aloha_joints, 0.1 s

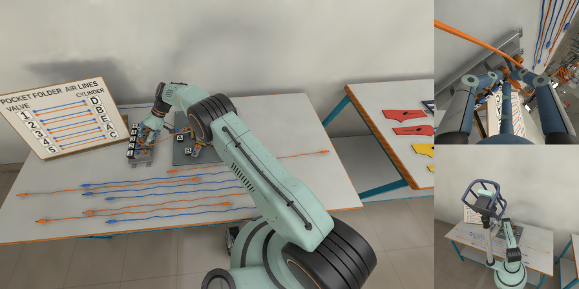R joints -32 73 45 44 68 -115, 476 502 879, -39 55 -74, -44 60 67, 17, tips 0 -16 146, 14 8 147, -14 9 147. Torso joints 315. Base. Head -5 60. Camera 35 204 1551, 50 -4 -87, -9 -100 0
[-0.553, 1.267, 0.790, 0.761, 1.193, -2.002, 0.12, 0.000, -0.016, 0.146, 0.014, 0.008, 0.147, -0.014, 0.009, 0.147, 0.315, 0.000, 0.000, 0.000, -0.087, 1.046]

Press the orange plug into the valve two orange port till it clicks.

[-0.549, 1.261, 0.790, 0.782, 1.211, -2.008, 0.14, 0.000, -0.018, 0.146, 0.015, 0.009, 0.147, -0.015, 0.009, 0.147, 0.315, 0.000, 0.000, 0.000, -0.087, 1.045]
